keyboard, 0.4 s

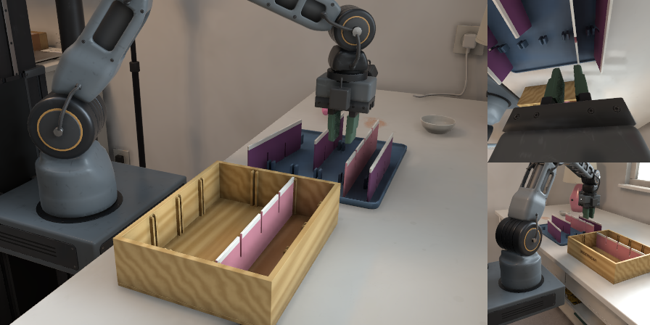R 180 320 900, 0 100 -1, 91 0 -42, 20. Base. Camera 440, 0 39 92, 100 0 0

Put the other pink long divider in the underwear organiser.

> d48 f6 w70 j1
